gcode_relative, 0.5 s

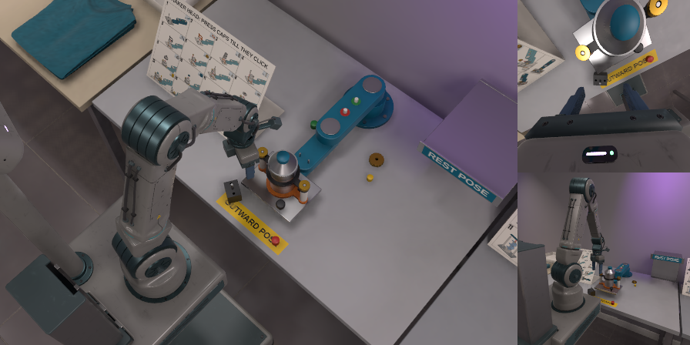R 405 33 195, 0 -1 -100, -42 -91 1, 72. Base. Camera -85 -522 1555, 32 33 -89, 68 -73 -3

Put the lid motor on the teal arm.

G91 G1 X-27.7 Y25.5 Z-70.2 A0.3 B0.2 C-7.1 S71.8
